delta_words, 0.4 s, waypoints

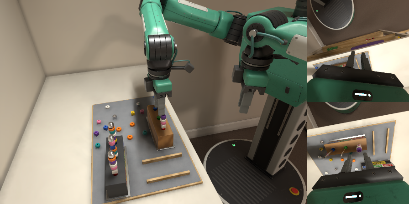R 8 419 567, -1 100 -1, 25 -1 -97, 36. L 238 347 469, -1 100 0, -22 0 -98, 20. Camera 587, -2 57 82, 100 3 0

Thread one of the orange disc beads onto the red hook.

R left 117 down 67 away 48 tipaway 0 L left 1 tipaway 0
